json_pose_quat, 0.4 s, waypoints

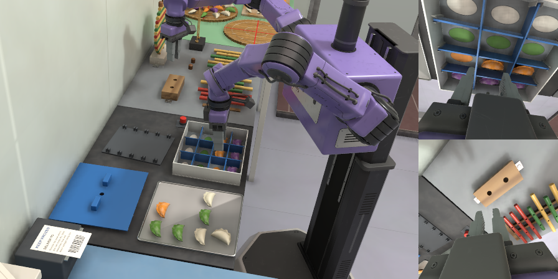R 440 -441 162, 0 0 -100, -77 -64 0, 18. L 358 -36 74, -10 4 -99, -37 -93 0, 49. Base. Camera 726 1117 926, -23 -79 -57, -97 22 9
{"right": {"position": [0.440, -0.441, 0.162], "rotation": [0.000, 0.905, -0.425, 0.000], "gripper": 0.018}, "left": {"position": [0.358, -0.036, 0.074], "rotation": [0.011, -0.981, 0.186, 0.055], "gripper": 0.049}, "base": [0.000, 0.000, 0.000]}

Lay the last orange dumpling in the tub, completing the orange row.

{"right": {"position": [0.440, -0.440, 0.162]}, "left": {"position": [0.468, 0.084, 0.076], "rotation": [-0.006, -0.980, 0.200, -0.021], "gripper": 0.058}}
